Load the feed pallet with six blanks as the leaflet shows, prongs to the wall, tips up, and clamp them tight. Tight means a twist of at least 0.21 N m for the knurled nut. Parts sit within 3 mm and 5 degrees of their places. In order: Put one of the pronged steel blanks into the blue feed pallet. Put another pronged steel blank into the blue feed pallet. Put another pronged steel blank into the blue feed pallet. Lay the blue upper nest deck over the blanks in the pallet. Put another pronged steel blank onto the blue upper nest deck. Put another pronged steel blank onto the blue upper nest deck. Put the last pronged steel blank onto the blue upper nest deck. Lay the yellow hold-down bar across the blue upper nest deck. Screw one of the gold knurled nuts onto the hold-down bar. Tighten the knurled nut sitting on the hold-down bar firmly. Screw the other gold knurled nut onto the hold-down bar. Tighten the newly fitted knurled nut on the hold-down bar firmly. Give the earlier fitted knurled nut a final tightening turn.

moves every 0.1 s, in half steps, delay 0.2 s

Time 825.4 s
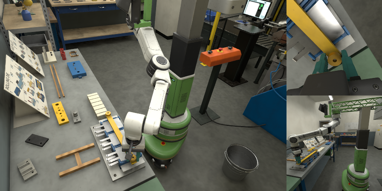C538 R499693377500600500600500503037e524614454

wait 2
R500500500500454500500
R500500500500408500500
R500500502500388500500
R500500502500386500500
R502500500500386500500e502500500
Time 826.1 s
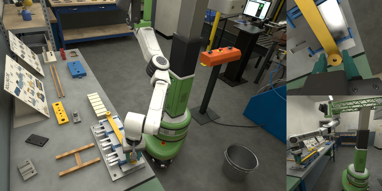C538 R499693377500600500594500534038e523615454

R500498500500386500500
R500498500500386500500
R500500502500386500500
R500500500500386500500
R500498500500386500500e500498500
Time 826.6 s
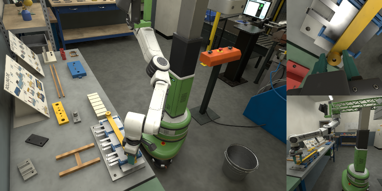C538 R499693377500600500518500598038e524616454

R500500500500386500500
R502498500500386500500
R500500502502384502500
R500500502502386502500
R500500500500386500500e498500498
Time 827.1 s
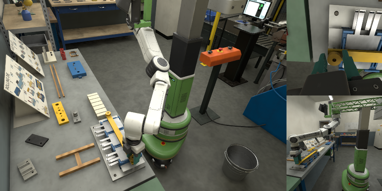C538 R499693377500600499424500565038e524617454

R500498500500386500500
R500498500500386500500
R500500500500386500500
R500498500500386500500
R500500500502386500500e498502502
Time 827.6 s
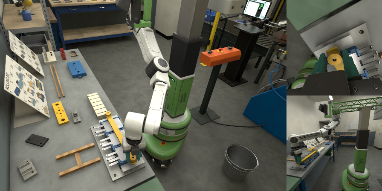C538 R499693377500600500406499467038e523618455

R500500502502386500500
R500500500500386500500
R500498500500386500500e499502504
R500500500500386500500
R500498500500386500500
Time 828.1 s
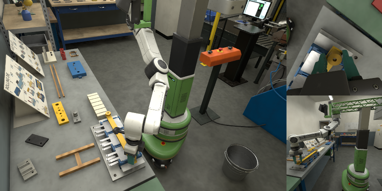C538 R499693377500600500481500402038e523620455

R500500502500386500500
R500498500500386500500e501504504
R500500500500394500463
R500500500500432500500
R498500502500474500500
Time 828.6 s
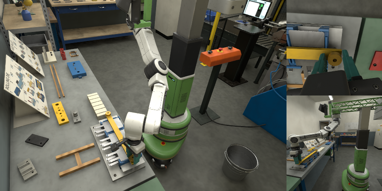C538 R499693377500600500575500434038e522621456

hold
hold
R500498500
R500498500500508500500
R500498500500546500500
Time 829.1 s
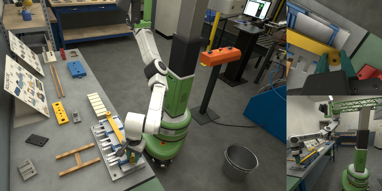C538 R499693377500600500592500460029e522622456

R500498500500588500500e502492498
R500498500498610500500
R498498500498614500500
R498498502500614500500
R498498502500614500500e503488497
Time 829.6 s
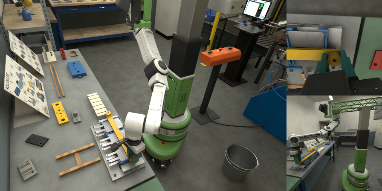C538 R500693377500600500559500419029e522621456

R500498502500616500500
R500498502500616500500
R500498502500614500500
R500498502500614500500
R500498502500614500500
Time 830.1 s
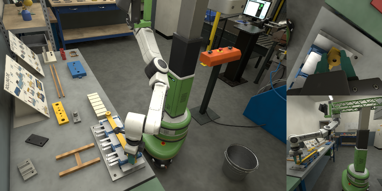C538 R499693377499600500459500409029e523619455

R500498502498614500500e507492497
R500498502498614500500
R500498502500614500500
R500498502500614500500
R500498502500614500500
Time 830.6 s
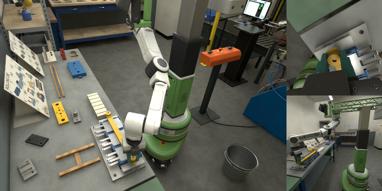C538 R499693377500600499401500489029e523618455

R500498502500614498500
R500498502500614498500e502492498
R502498502500614500500
R502498502498614500500
R502498502498614500500
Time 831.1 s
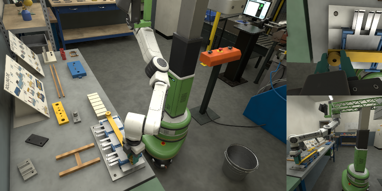C538 R499694377500600500440500580029e523617454

R502498502498616500500e505492497
R502498502498616498500
R502500502498614498500
R500500502500614500500
R500500502500614500500
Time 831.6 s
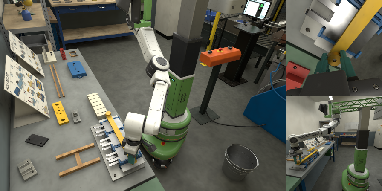C538 R499694377500600500540500592029e523615454

R500500500500614500500
R500500500500606500510e504492501
R500500500500568500509
R500498500500526500500
hold
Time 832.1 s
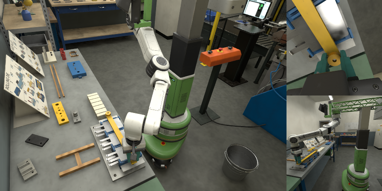C538 R499694377500600500599500514029e523615454

hold
hold
hold
hold
R500500500500454500500
R500500500500408500500
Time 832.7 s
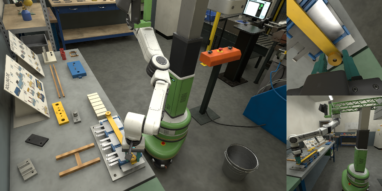C538 R499693377500600500600500502038e524615453

R500500502500388500500
R502500502500388500500
R500500502500388500500e502500500
R500500500500386500500
R500498500500386500500
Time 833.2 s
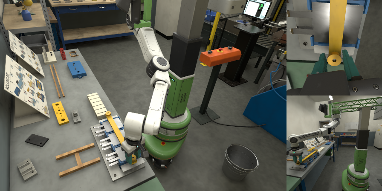C538 R499694377500600500565500576038e524616454

R500500502500386502500
R500498500500388500500
R502498500502388500500e496498499
R500500500502388500500
R500500500500386500500
